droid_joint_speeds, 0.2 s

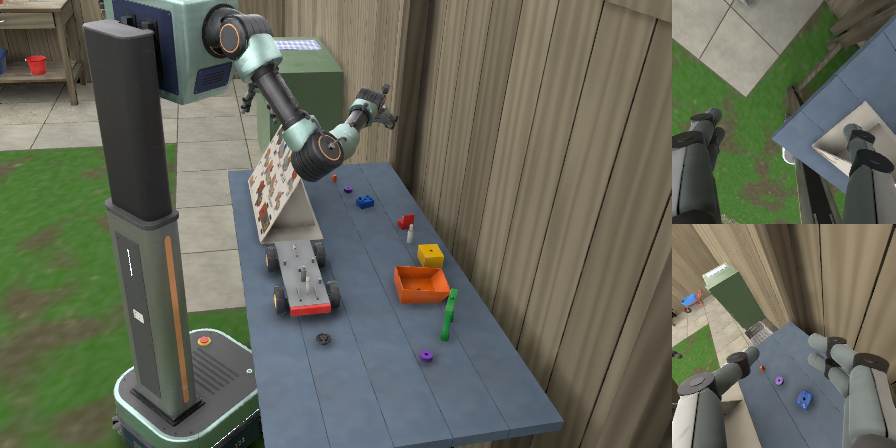R joints -7 44 115 56 -41 94, 563 -300 1120, 78 38 -49, 29 -92 -25, 53, tips 0 -36 146, 12 34 147, -12 34 147. L joints 31 -1 74 -1 -105 90, 576 230 989, 0 0 -100, 0 -100 0, 126, tips 0 75 145, 12 -74 147, -12 -74 147. Torso joints 883. Base. Camera -923 -1279 1778, 69 52 -51, 62 -78 4

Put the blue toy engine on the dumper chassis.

[0.39, -0.56, -0.19, -0.46, -0.86, 0.13, 0.57, 0.000, 0.000, 0.000, 0.000, 0.000, 0.000, 0.000, 0.000, 0.000, 0.00, 0.00, 0.01, 0.00, 0.00, 0.00, 0.00, 0.000, 0.000, 0.000, 0.000, 0.000, 0.000, 0.000, 0.000, 0.000, 0.000, 0.000, 0.000, 0.00]
